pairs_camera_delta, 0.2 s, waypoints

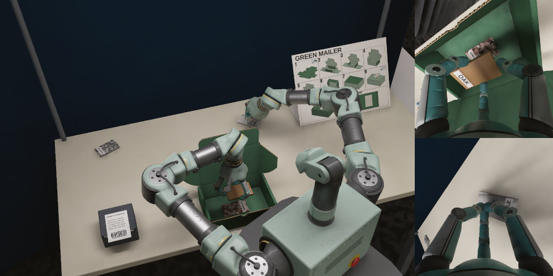R 174 -99 2024, -32 21 92, 48 88 -4, 0, tips 0 -5 147, 6 4 147, -6 4 148. L 91 183 1654, 4 71 70, -96 22 -17, 58, tips 0 34 146, 34 -20 146, -32 -19 146. Base. Camera 1409, -4 -71 -70

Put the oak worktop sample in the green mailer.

R: thumb thumb_x=+0 thumb_y=+10 thumb_z=-5 index index_x=-11 index_y=-7 index_z=-8 middle middle_x=+14 middle_y=-9 middle_z=-9 | L: position x=+2 y=+40 z=+40 rotation rx=+0.1 ry=+0.1 rz=+0.0 grip=-15 thumb thumb_x=+0 thumb_y=-1 thumb_z=-1 index index_x=-14 index_y=+2 index_z=-3 middle middle_x=+13 middle_y=+2 middle_z=-3 | base forward=+0 left=+0 turn_left=+0.0
